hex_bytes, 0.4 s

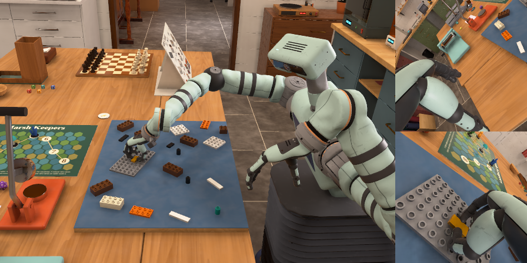R -196 750 1095, -2 100 -2, -94 -1 34, 5, tips 15 27 90, 15 51 91, 5 38 53. L 173 472 621, 0 100 0, 100 0 4, 81, tips 13 10 103, 18 -89 104, 3 -90 105. Base. Camera 775, 2 50 87, 100 -3 0

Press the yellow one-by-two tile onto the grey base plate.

7FF7FC826800800800FFF800800800800800800800800800800800800800800800000800800800800800800800800800800800800
